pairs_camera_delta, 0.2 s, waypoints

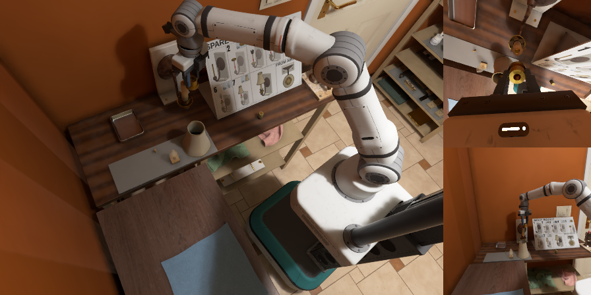R -96 -219 901, -7 45 89, 60 -69 40, 31. Base. Camera 962, 7 -45 -89

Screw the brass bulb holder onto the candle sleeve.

position x=+1 y=-2 z=+1 rotation rx=+0.1 ry=+0.1 rz=+0.1 grip=-6 | base forward=+0 left=+0 turn_left=+0.0
